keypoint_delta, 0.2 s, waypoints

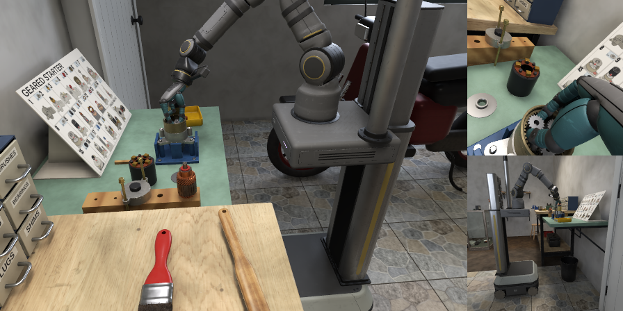R -172 437 894, 18 94 -28, -85 0 -53, 7, tips 14 25 104, 13 52 106, 6 38 53. Base. Camera 1379, 0 53 85, 100 0 0

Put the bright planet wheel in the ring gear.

R500506500495500496506500503t501509497i502490497m500500500 B500500500
